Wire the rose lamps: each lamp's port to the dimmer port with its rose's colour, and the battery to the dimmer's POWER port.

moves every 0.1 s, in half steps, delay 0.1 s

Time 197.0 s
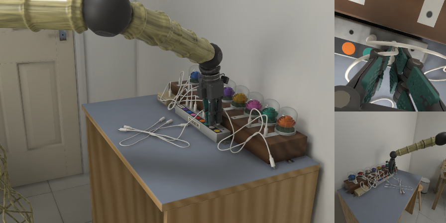C521 R543630581512599507543501410011e466528492

R496512498501500494500
R493518498504500489500e496508478
R493520498504500492500
R496522498502498499500
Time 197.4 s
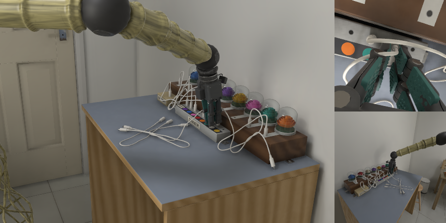C521 R543630581518598508543500410011e465528489

R503522500498498504500
R505524503496500508500
R504528502
R497530500
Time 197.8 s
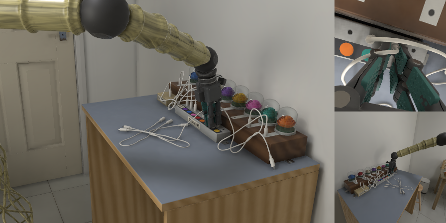C521 R543632581518598509543500410011e465529489

R497532500
R497530500498500504500
hold
R497526500
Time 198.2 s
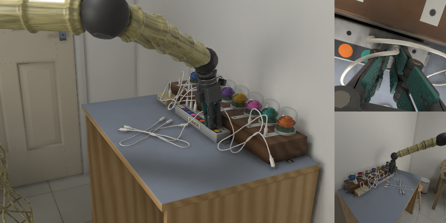C521 R543633582518598509543500410011e465530489

R497524500
R499510498
R499498498497500505500
R500496500
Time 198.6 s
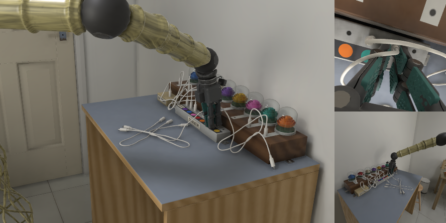C521 R543633582517598509543500410011e465529489

R498496501
hold
hold
R497496500500498500511
Re500504497
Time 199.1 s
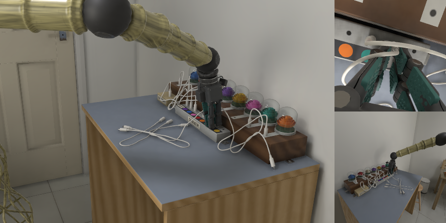C521 R543633582516598507543500410011e465529491

hold
hold
R500494500
R496484498
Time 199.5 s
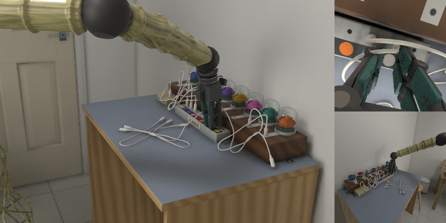C521 R543632581516598507543500410022e465529490

R485468494
R476456488e492474471
R458444485498504504500e488466461
R432434482496510508500e485452458
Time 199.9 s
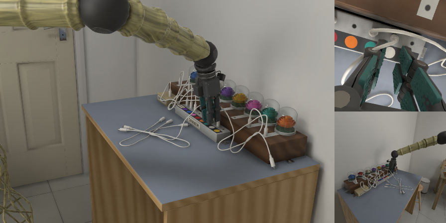C521 R540626580516598507543500410022e464525486

R410438489494518518529e486456465
R394456504491528527500e495468494
R388480522488534537500e504486518
R389500533489538541500e509500531
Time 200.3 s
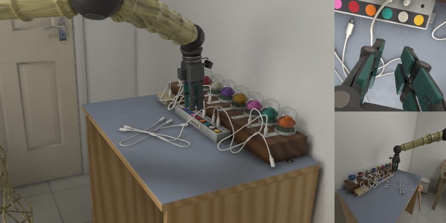C521 R522614578505600502531501405038e462516480

R390508538492540542500e509510528
R392510537495540542500e507524515
R393510535500540543500e504534502
R395514534503540543500e501538492
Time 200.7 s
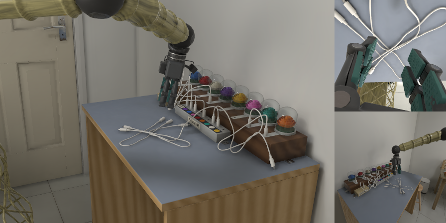C521 R498614585476597500502500400051e463518484

R396514533506540543500e498544481
R396516533509540544500e494552469
R407524527511538540500e490562462
R429534520512534534500e488566461
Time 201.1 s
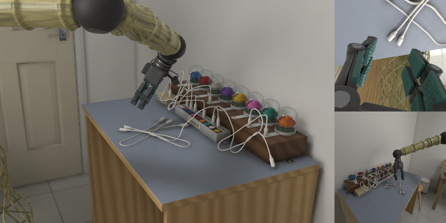C521 R476617593449585515472500404051e463526480

R454538513511528527500
R479536506509518518500
R494524502506510511500
R500510500
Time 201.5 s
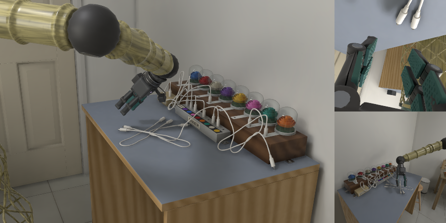C521 R465624595438572532454500411051e460538474

hold
hold
R498500501
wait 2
R497500502
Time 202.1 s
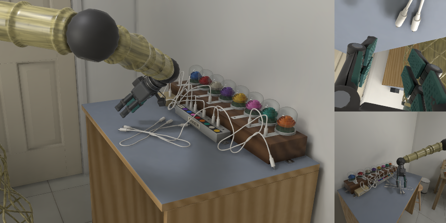C521 R465626595438570534452500412051e460539473

hold
hold
hold
R492520506500504500471
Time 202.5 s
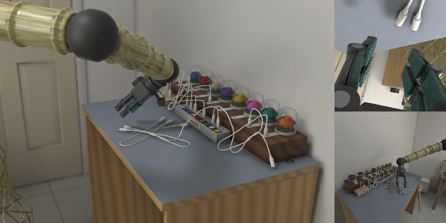C521 R465626596438570534452500412051e460539473

R484540512500508500500e498526501
R485546510500506500500
R492542506500504500500
R497534502
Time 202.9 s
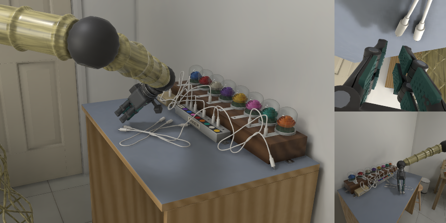C521 R462634597439570536449500414022e460543474

R497528500
R498518501
R500510500
R508504497
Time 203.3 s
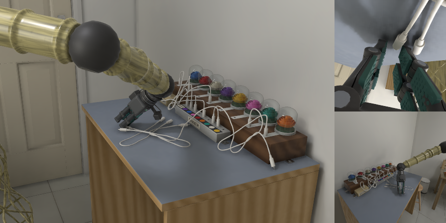C521 R462639598439570537448500414022e460546475

R514502492
R520502490e497506492
R519502488
R512502493
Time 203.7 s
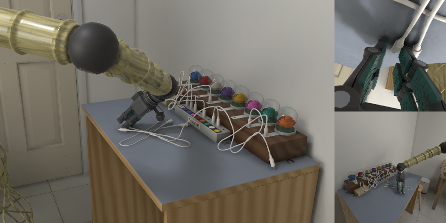C521 R465639596439570537448500414022e460547475

R503504498500500500478
R500504500
hold
hold
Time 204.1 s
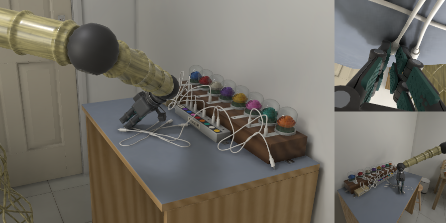C521 R466639595439570537449501414011e460547474

hold
hold
hold
hold
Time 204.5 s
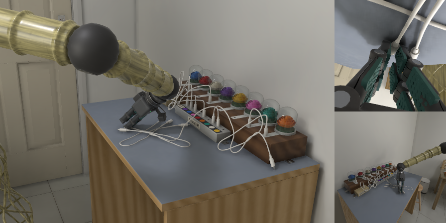C521 R466639595439570537449501414010e460547474

R500484500496500495500
R504462499493498488500
R527436492490492480500e506432501
R552428482485486474500e511424511
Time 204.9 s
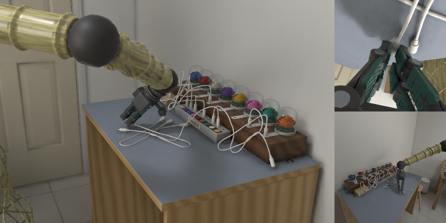C521 R467636595442573535449501414010e460542474

R577442475484476470500e511428527
R591466470484468467500e512438539
R597478468487466464500e510448535
R598482466488466461500e505452526
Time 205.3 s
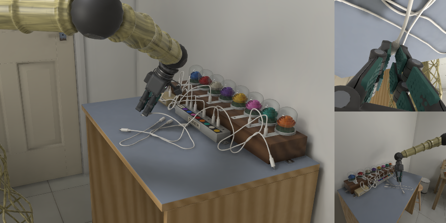C521 R484623589457589516467501406010e462528478

R598482464490466462500e503458520
R596484463492464461500e499462508
R596486460495464461500e495472494
R595486459498466461500e492476483
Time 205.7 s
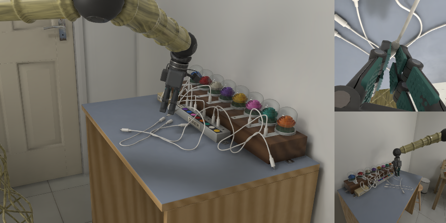C521 R505620581482598502492501400011e463519482

R596488458500466462500e491482479
R597492462503466462500e490490475
R599502474508466461500e492504473
R597514488509466463500e495516481
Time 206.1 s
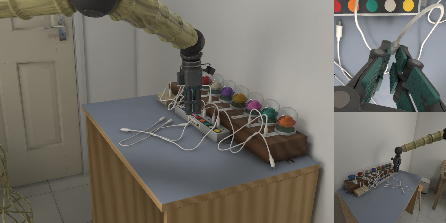C521 R526618572509600503518501402011e461515478

R584526500508468465500e500528490
R568530513509472470500
R544526514508478478500
R526516510506486485500
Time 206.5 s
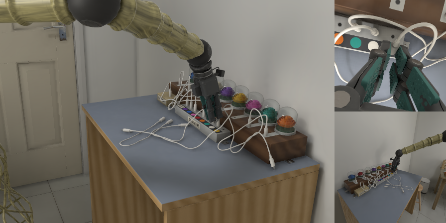C521 R542622572528595512537500407011e461520476

hold
hold
hold
R500500503
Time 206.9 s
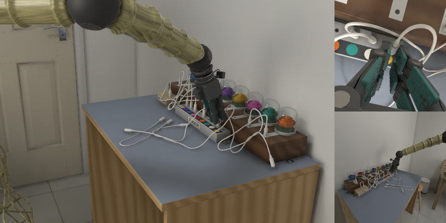C521 R545624573534593516543500410011e461522476

R504510505
R508526507
R515530509
R520520510
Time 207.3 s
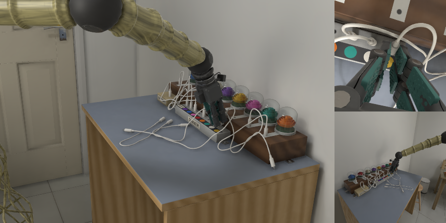C521 R546627574533593516543500410011e462523478

R513514507
R505514503e503516508
R501514502
hold
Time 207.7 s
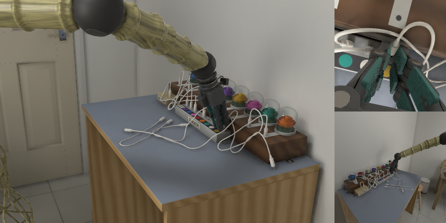C521 R549631575534593516543500410011e463526481

R499508498498498507500
R495506497494500515500
R489502496489500521500
R485500494487500525500
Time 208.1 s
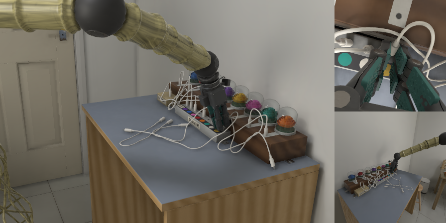C521 R549631575528595514543501410011e463527482

R483500495488500524500
R486502495489500521500
R490504497492500516500e504510518
hold
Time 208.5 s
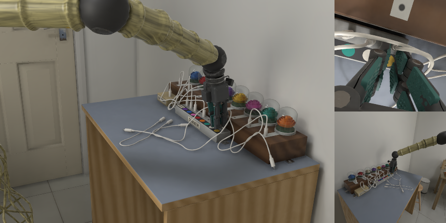C521 R547630574514599507543500410011e465526488

hold
hold
hold
hold
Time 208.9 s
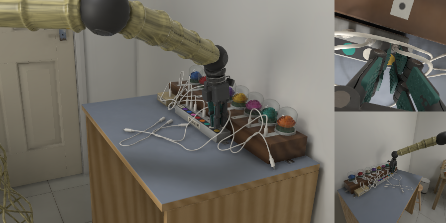C521 R547630574513599506543500410011e465527489

R494514499502500496500
R493518498505498491500
R493522498504498492500
R494524499502500499500
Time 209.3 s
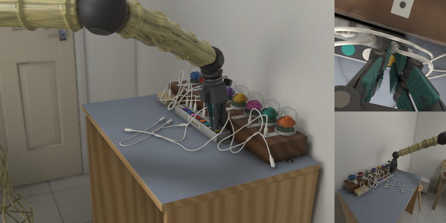C521 R546631574519598509543500410011e464527486

R501524502499500506500
R505526503496500511500
R501532502496500508500
R496536501
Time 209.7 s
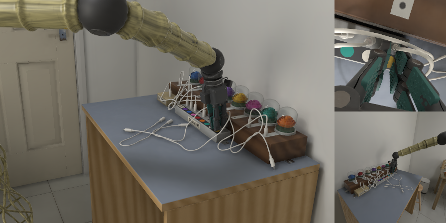C521 R547631574518598509543501410011e464527487

R494534499500498503500
hold
hold
R497512500498500504500
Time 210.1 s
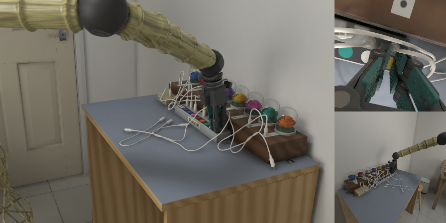C521 R547633574518598509543500410011e465528487

R497498500498500507500e501502504
R497496500e501508502
hold
R497496502
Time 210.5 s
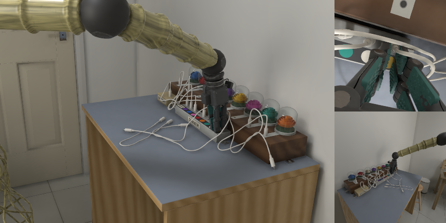C521 R547633574516598508543501410011e465528487

hold
R496498501
R493504498502500496500
R490512497502500493500
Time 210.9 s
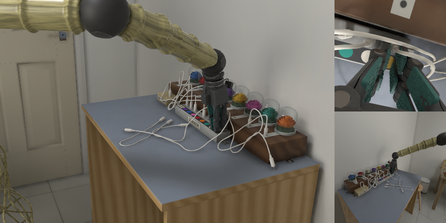C521 R547633574516598508543501410011e465528487

R490518497502498496500
R492524499
R494528499498498501500
R497530500498498504500
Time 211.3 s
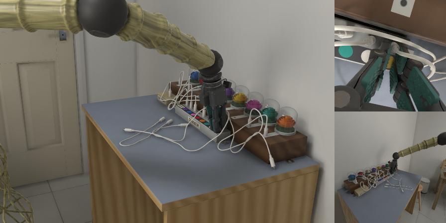C521 R547633574519598509543500410011e464528486

hold
R497530500
R497530500
hold
R497528500
R498512501497500505500
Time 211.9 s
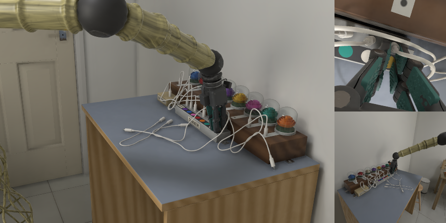C521 R547633574519598509543500410011e464528486

R498498501498500507500
R498496501
R498496501
hold
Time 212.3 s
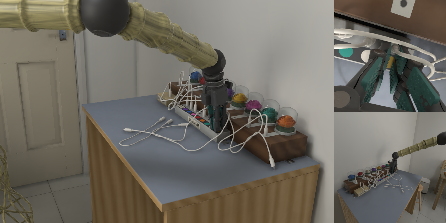C521 R547633574515598508543501410011e465527487

hold
R497496502500500500511
hold
hold
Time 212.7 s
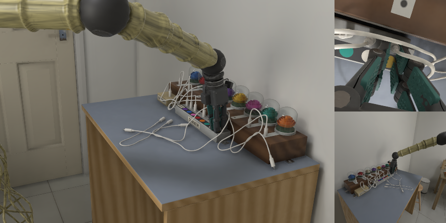C521 R547632574515598508543501410013e465527487

hold
R499494498
R495484497e498494491
R487470493e495486481
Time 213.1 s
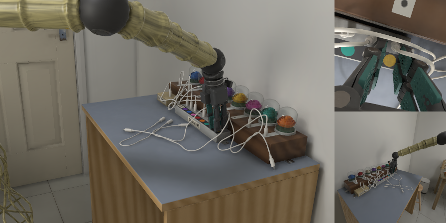C521 R546631574515598508543501410022e465527487

R477456490e492472473
R467440480498496501500e485460458
R456424466498490504500e478454443
R466420443497482505529e473456433
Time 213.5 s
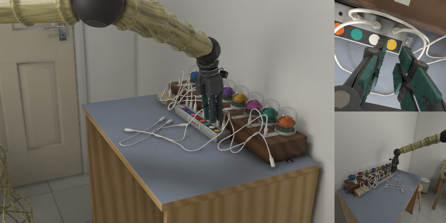C521 R541620571515599508545500411022e462521481

R490432419495472509500e471472434
R520454403493464511500e478496446
R544476397491462512500e487508467
R556490393491460512500e495514484
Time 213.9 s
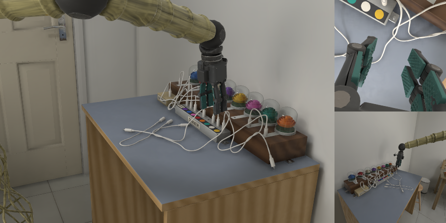C521 R540607552508599507564500423051e457515467

R558494396490460510500e500512497
R565498401489460509500e507516512
R573508412488460507500e519526534
R581530429487460505500e527538557
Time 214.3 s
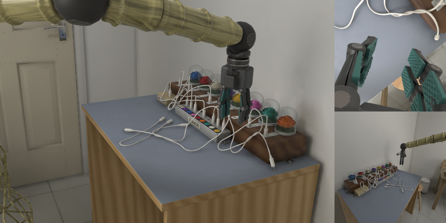C521 R552606532500600502582501442051e456518466

R589550451485460504500e535552587
R585558472487462503500
R574554488487466500500
R555544495489472499500
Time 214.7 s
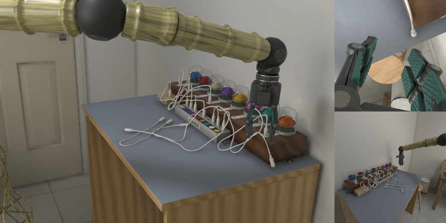C521 R570616520496600493595502469051e463529483

R536528500492482499500
R520514502493492498500
R508506501498496497500
R503500500
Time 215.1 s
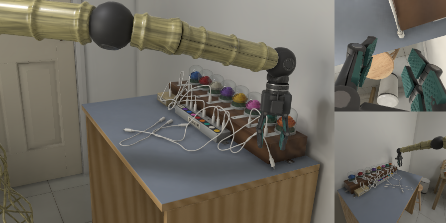C521 R579623519497599487599501483051e467538499

hold
hold
hold
R502504499504490499491
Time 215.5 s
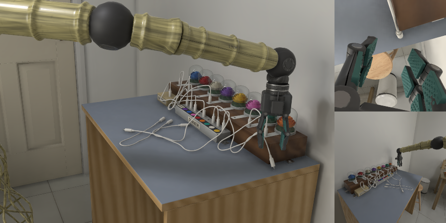C521 R579623519497599487599500484051e467538499

R506510498512478499500
R512520496520462500500
R516528498527448502500
R514524499524454502500
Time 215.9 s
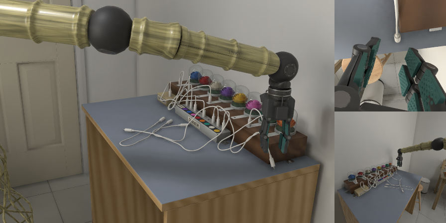C521 R581626518499600498600501506042e467540497

R511514501517470502500
R507506502512478503500
R502506503508484501500
R500504503503492500500e498516540
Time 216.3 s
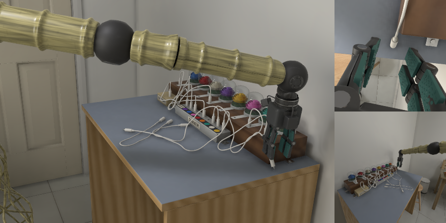C521 R584629518496599511596500529042e467550509

hold
hold
hold
hold
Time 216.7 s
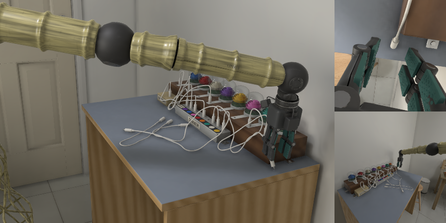C521 R583630518496599511595500531042e467552514

hold
hold
R500496500e500504513
Re500506516
hold
